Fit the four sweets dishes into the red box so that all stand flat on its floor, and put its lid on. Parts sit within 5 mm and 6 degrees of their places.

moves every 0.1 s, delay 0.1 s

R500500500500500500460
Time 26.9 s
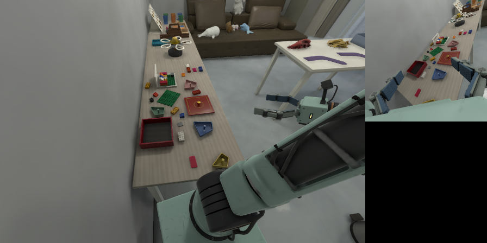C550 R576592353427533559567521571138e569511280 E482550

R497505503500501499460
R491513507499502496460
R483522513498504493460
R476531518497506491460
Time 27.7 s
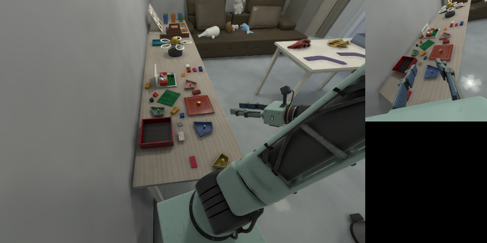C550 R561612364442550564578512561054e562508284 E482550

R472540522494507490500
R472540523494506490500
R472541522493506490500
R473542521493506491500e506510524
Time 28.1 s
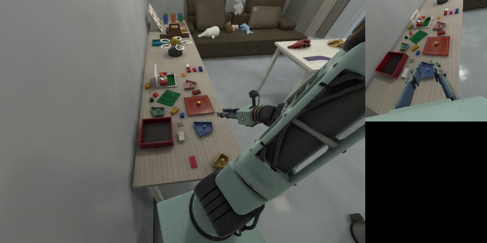C550 R549630374456563564585506553032e559508291 E482550

R476542519494505492500e510516528
R480544517495505493500e508520535
R485538512496504495500
R491530506497502497500
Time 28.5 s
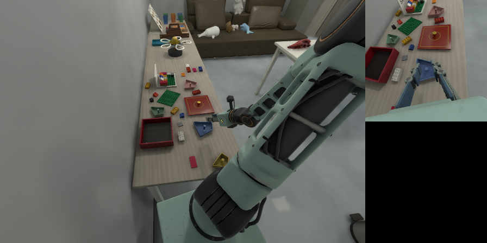C550 R539648381467573560588501547032e563515303 E482550

R498517503
R500507501
hold
hold
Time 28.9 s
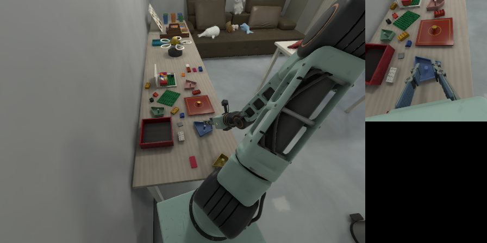C550 R538655382469575559589500546032e563520311 E482550

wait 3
R500499501
hold
hold
R499501501
R496507503
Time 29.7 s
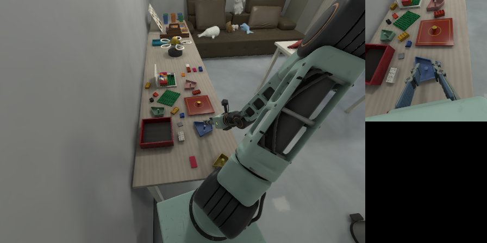C550 R538655382469575559589500546032e563520311 E482550

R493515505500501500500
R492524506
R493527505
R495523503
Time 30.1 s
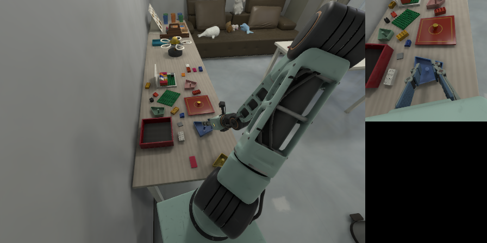C550 R536661384470575559589501545032e563524318 E482550

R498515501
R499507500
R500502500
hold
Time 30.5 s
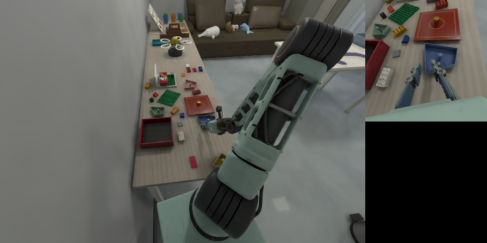C550 R534668385470575559589501545032e563530324 E482550

hold
R500492500499500500500
R501484502
R506478509e504485481
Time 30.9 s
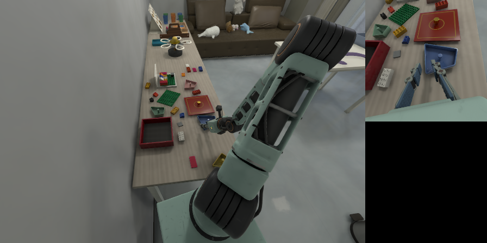C550 R534666385470575559589501545032e563529323 E482550

R511478517
R517488524
R519501526501500501500
R514511518
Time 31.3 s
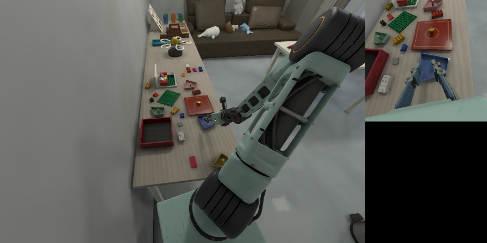C550 R540659393470575558589501545032e566525317 E482550

R507513508
R501508502
hold
hold
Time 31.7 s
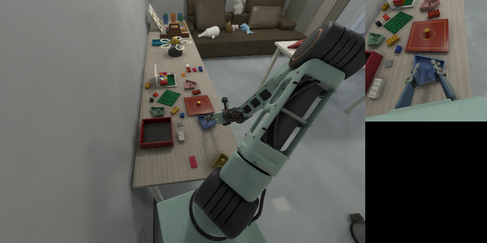C550 R542663396469575559589501545032e570531320 E482550

hold
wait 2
R500501499
hold
hold
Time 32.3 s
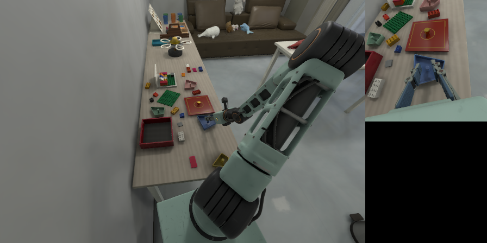C550 R542663396469575559589501545032e570531320 E482550

hold
R499506502
R498512504500500500489
R498513504
R499510503
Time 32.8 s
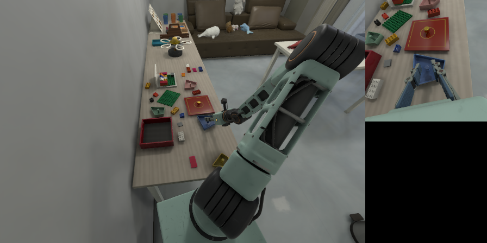C550 R542666397469575559589501545032e570533322 E482550

R500506501
hold
hold
R500499499500500499478
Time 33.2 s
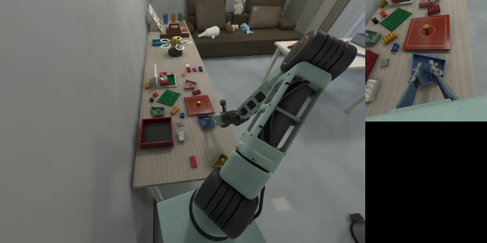C550 R542669398469574559589501545021e570535324 E482550

R500500500
hold
hold
hold
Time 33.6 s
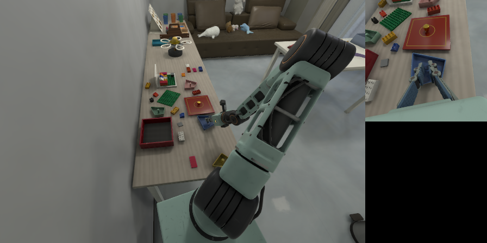C550 R542669398470575559589500545014e569535325 E482550

hold
R500498500
R500490500
R499478500e502486484
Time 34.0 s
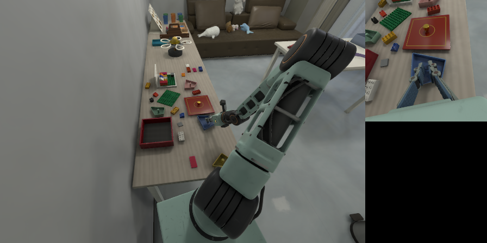C550 R542668397470575559589500545014e569534324 E482550

R495465499e499477476
R487457498501499501500e492472473
R472462496501498501500
R458473494500498501500
